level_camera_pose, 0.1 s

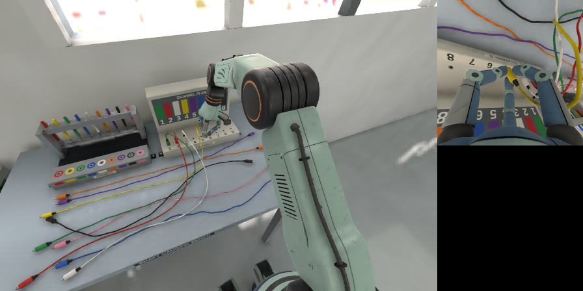R -55 522 564, -23 97 -10, -94 -24 -23, 10, tips 0 -14 145, 12 6 145, -11 5 145. Base. Camera 631, 0 73 69, 100 0 0
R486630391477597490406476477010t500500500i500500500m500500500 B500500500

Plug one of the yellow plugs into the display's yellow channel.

R477632395465592485411462476000t500513493i481490488m518491489
